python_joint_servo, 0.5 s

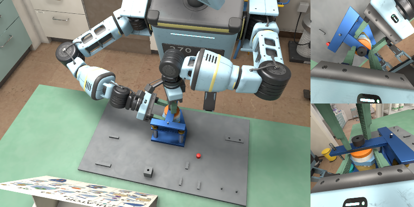R joints 85 54 -81 120 -49 27 -67, 401 -38 986, 0 96 -27, 100 0 0, 64. L joints 119 9 -84 101 -84 96 -151, 402 -32 1039, 2 0 -100, -90 -43 -2, 39. Torso joints 440. Base. Camera 1042 96 1843, -61 -18 -77, -23 97 -5
right.servo_j([1.480, 0.946, -1.421, 2.095, -0.849, 0.467, -1.165])
right.gripper.move(0.064)
left.servo_j([2.073, 0.154, -1.469, 1.768, -1.464, 1.670, -2.644])
left.gripper.move(0.039)
torso.move(0.440)
base.move(0.000, 0.000, 0.000)

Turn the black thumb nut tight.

right.servo_j([1.478, 0.946, -1.420, 2.094, -0.849, 0.467, -1.167])
right.gripper.move(0.057)
left.servo_j([2.119, 0.157, -1.515, 1.764, -1.426, 1.624, -1.510])
